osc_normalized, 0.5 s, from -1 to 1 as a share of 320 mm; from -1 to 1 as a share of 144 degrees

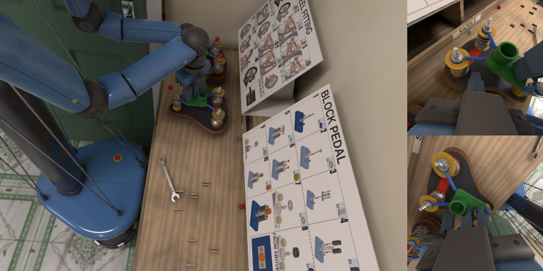R 445 67 128, 0 -1 -100, -73 -68 1, 14. L 500 118 66, 37 -64 -68, -87 -50 -1, 0. Base. Camera 432 -544 865, 7 52 -85, 99 3 11

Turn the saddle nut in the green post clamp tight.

[0.000, 0.000, -0.001, 0.001, -0.002, -0.444, 0.85, 0.000, 0.000, 0.000, 0.000, 0.000, 0.000, 0.99, 0.000, 0.000, 0.000]
